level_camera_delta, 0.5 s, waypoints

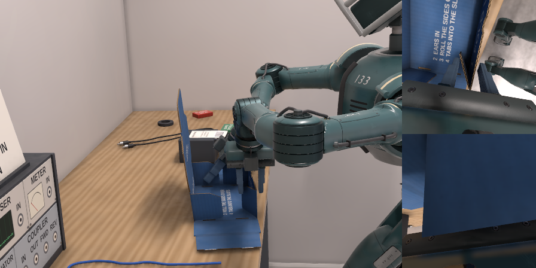R -7 567 1546, -65 76 0, -1 0 -100, 3. L 93 529 1360, 1 97 26, 100 0 -2, 37. Base. Camera 595, -1 28 96, 100 5 0

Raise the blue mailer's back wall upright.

R500507500500500501497 L498458477479554524505 B500500500
